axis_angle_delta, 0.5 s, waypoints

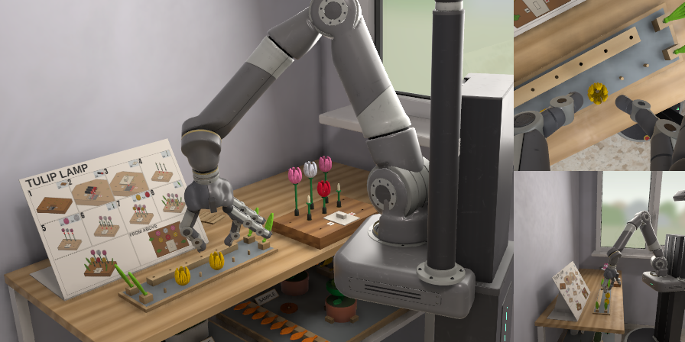R 505 50 887, 7 -18 -98, -77 -64 6, 44, tips 0 -34 176, 30 123 159, 0 33 178, -30 123 159. Base. Camera -342 1381 1608, 45 -83 -33, -89 -46 -6

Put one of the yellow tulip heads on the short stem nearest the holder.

position: -0.1 0.0 -3.2; rotation: 0.68 0.47 -0.57 0.9; gripper: 3.9; thumb: 0.0 0.4 0.0; index: 0.0 0.2 -0.2; middle: 0.0 -0.4 0.0; ring: 0.0 0.2 -0.2
base: 0.0 0.0 0.0
